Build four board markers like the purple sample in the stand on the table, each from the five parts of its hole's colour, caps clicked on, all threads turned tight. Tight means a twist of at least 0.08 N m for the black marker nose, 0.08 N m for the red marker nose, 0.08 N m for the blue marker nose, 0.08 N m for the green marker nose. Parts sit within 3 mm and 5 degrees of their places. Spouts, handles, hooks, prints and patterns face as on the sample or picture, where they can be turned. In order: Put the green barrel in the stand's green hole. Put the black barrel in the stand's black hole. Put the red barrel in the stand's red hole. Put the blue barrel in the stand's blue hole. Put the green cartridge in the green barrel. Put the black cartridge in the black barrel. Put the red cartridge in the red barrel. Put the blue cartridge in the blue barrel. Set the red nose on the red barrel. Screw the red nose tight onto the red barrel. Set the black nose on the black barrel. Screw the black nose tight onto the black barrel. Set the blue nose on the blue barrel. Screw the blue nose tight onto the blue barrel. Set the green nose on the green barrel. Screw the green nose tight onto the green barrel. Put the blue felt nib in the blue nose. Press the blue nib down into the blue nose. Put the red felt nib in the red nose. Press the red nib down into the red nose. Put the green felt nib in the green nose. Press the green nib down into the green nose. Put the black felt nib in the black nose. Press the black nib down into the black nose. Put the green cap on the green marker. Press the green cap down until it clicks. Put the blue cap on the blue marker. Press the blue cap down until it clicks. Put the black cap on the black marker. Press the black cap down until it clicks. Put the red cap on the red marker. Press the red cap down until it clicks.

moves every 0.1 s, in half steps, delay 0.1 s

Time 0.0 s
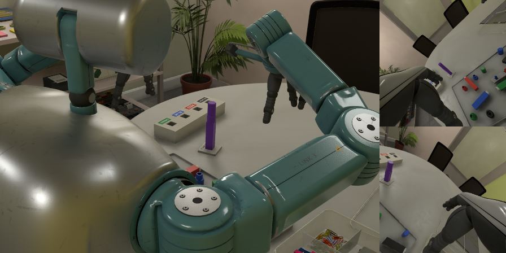C527 R551609490500600500568500573096t515488623i521606624m504606625e564587410 L465619526500600500432500427096t515512623i521394624m504394625e384606517

hold
R500502500 L500502500
Re499498497 Le497496498
Re498494496 Le494490494
Re497490493 Le491486492
R500502500e495490492 L500502500e487482490
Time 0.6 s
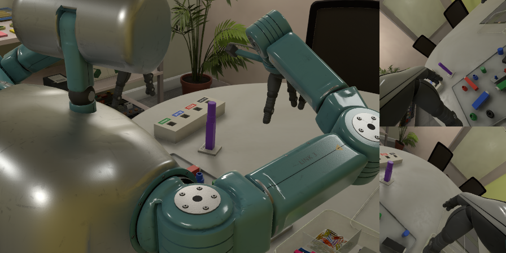C527 R551609490500600500568500573096t515488623i521606624m504606625e564586410 L465619526500600500432500427096t515512623i521394624m504394625e383604516

Re495488492 Le487478487
Re495484490 Le487474487
Re495482490 Le485472486
R500504500e493480489 Le485472486
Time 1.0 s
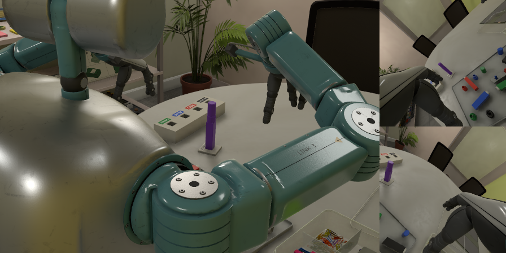C527 R551609490500600500568500573096t515488623i521606624m504606625e562583408 L465619526500600500432500427096t515512623i521394624m504394625e380599513

Re493480489 Le488470485
Re493480489 Le488470485
Re492478490 Le489470487
Re492478490 Le489470487
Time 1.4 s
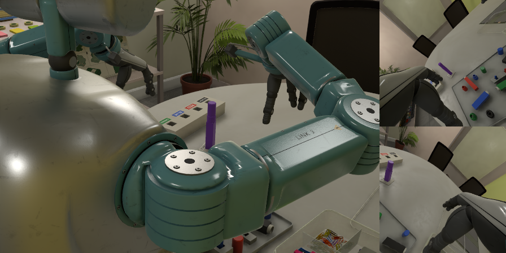C527 R551609490500600500568500573096t515488623i521606624m504606625e561578406 L465619526500600500432500427096t515512623i521394624m504394625e378592510

R500500500e492478490 L500500500e491470488
Re492478490 Le491470488
Re491478492 Le493470489
R500500500e493480493 Le495474490
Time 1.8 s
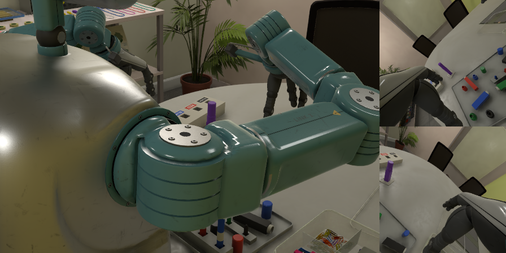C527 R551609490500600500568500573096t515488623i521606624m504606625e559573404 L465619526500600500432500427096t515512623i521394624m504394625e376586508

Re494484494 L500498500e495480492
Re496488495 Le497486493
R500498500
Re498494499 L500498500e499492497
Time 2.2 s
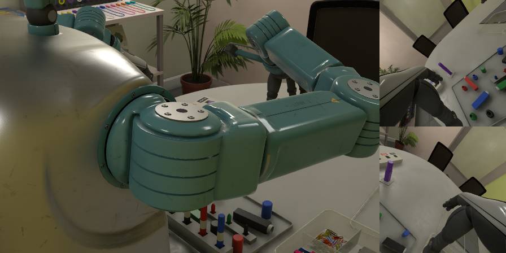C527 R551609490500600500568500573096t515488623i521606624m504606625e558570403 L465619526500600500432500427096t515512623i521394624m504394625e375583506

hold
hold
hold
hold
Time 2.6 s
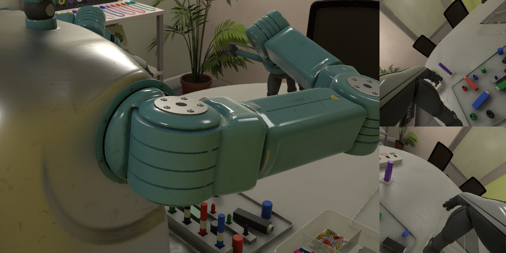C527 R551609490500600500568500573096t515488623i521606624m504606625e558570403 L465619526500600500432500427096t515512623i521394624m504394625e375582506

hold
B501504500
B504510499
B507517498
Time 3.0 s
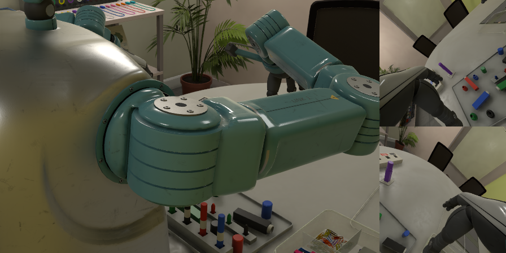C527 R550609491500600500568500573096t515488623i521606624m504606625e557570404 L464618527500600500432500427096t515512623i521394624m504394625e375582508

B509524497
B511530496
B513536495
B516542495
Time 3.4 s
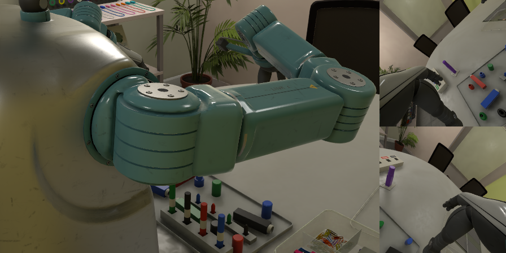C527 R545609503500600500569500572096t515488623i521606624m504606625e551570415 L460618540500600500431500428096t515512623i521394624m504394625e370582521

B518547494
B520552493
B521556493
B522559493
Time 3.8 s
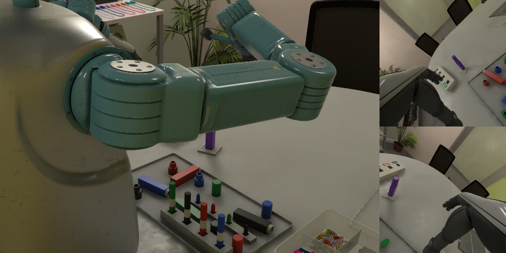C527 R537609523500600500571500571096t515488623i521606624m504606625e541570435 L452619561500600500429500429096t515512623i521394624m504394625e362582544

B523561493
B524563492
B525565492
B525566492
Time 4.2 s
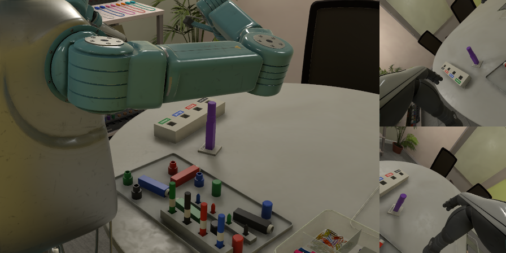C527 R527609548500600500572500569096t515488623i521606624m504606625e528570460 L443619588500600500428500431096t515512623i521394624m504394625e352582574

B525565492
B524564492
B523562492
B523560492
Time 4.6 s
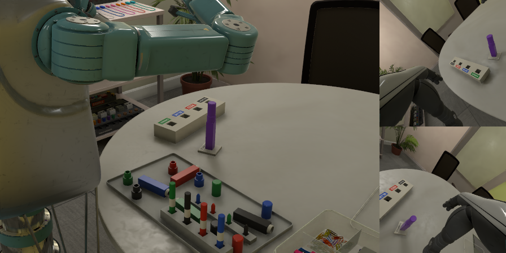C527 R517609573500600500574500567096t515488623i521606624m504606625e517570485 L434619616500600500426500433096t515512623i521394624m504394625e343582603

B522557493
B520553493
B518549494
B517544495
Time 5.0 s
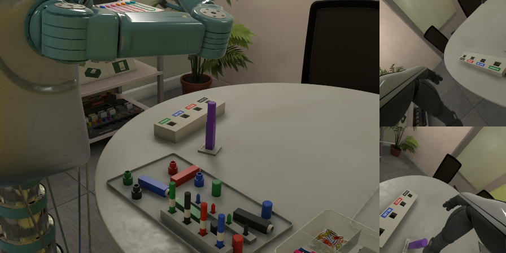C527 R510609595500600500575500566096t515488623i521606624m504606625e507570507 L428619639500600500425500434096t515512623i521394624m504394625e337582629

B515538495
B512532496
B509527497
B507520497
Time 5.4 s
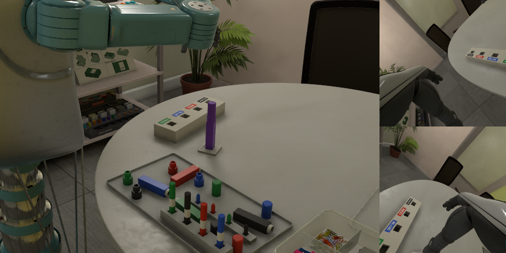C527 R505609608500600500576500565096t515488623i521606624m504606625e502570520 L424619654500600500424500435096t515512623i521394624m504394625e333582644

B505513498
B503506499
hold
hold
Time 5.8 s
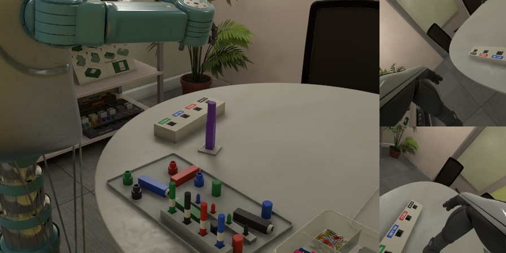C527 R504609611500600500576500564096t515488623i521606624m504606625e500570524 L423619657500600500423500436096t515512623i521394624m504394625e332582648

hold
hold
hold
hold
R496504500501502505500
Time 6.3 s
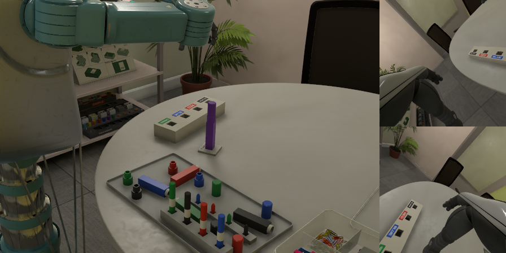C527 R504609611500600500576500564096t515488623i521606624m504606625e501570524 L423619657500600500424500436096t515512623i521394624m504394625e332582648

R491510499506506513500
R485516498510508522500e507506485
R478520498512512531500e509504482
R472522497514516539500e510506480
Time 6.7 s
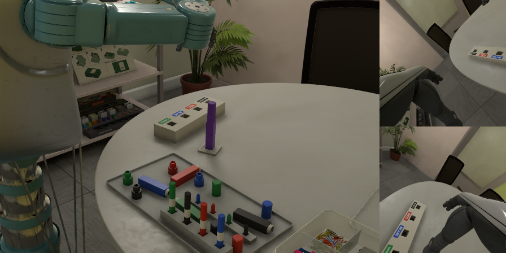C527 R502611611488599505579506561096t515488623i521606624m504606625e502571521 L423619657500600500423500436096t515512623i521394624m504394625e332582648

R464524497516522547500e510514476
R459518498519528556500e512516465
R453510497520532566500e513516463
R447502498520536575500e512514461
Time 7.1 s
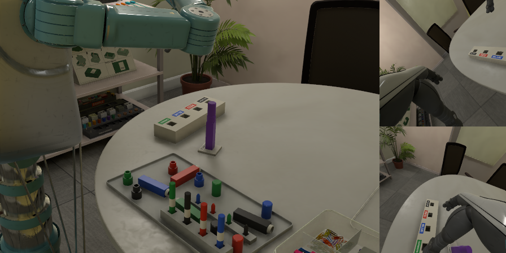C527 R492615612455587523582529549096t515488623i521606624m504606625e504574515 L423619657500600500423500436096t515512623i521394624m504394625e332582648

R445488502518542581500e511514462
R443472505517546590500e510510461
R443454509516550601500e509508463
R449434514512552611500e508504467
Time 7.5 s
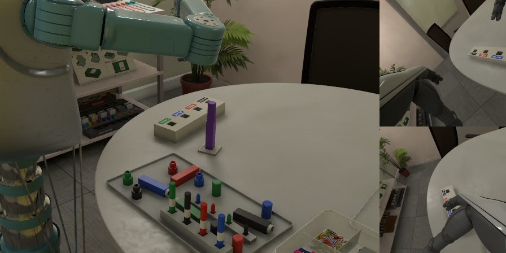C527 R479610613426542552562571532096t515488623i521606624m504606625e506576507 L423618657500600500423500436096t515512623i521394624m504394625e332582648

R456420518508552617500e508500472
R469408521505552622500e506494478
R481404519500550627500e505490484
R498410518495548628500e505488489
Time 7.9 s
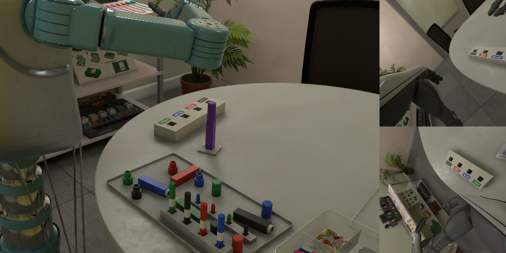C527 R471589619445477580495597524096t515488623i521606624m504606625e508575502 L423619657500600500423500436096t515512623i521394624m504394625e332582648

R516424517491548630500e504486493
R532444513488548631500
R546466505484548631500
R553492497482548630500
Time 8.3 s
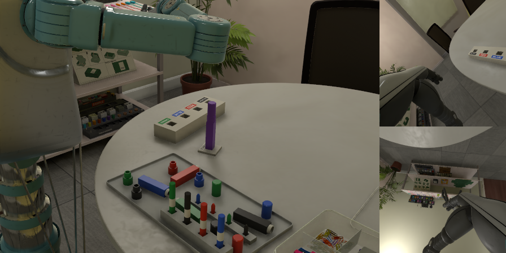C527 R478574622512461591425557534096t515488623i521606624m504606625e509571500 L423619657500600500424500436096t515512623i521394624m504394625e332582648

R558518489481550627500e501488494
R559542480480554624500e502488492
R556558466480558617500e502482497
R549576455480560610500e503484495
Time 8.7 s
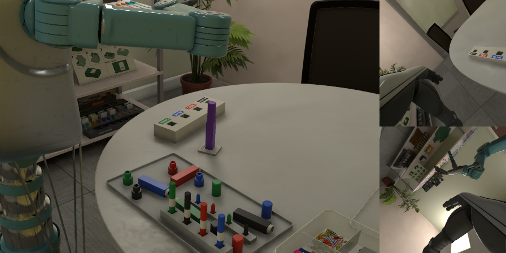C527 R492581618562511578423486562096t515488623i521606624m504606625e509568499 L423619657500600500424500436096t515512623i521394624m504394625e332582648

R543584442479564600500e502482497
R532586428478566590500e501484494
R524584419478568578500e501484494
R516580412480568567500e501486494
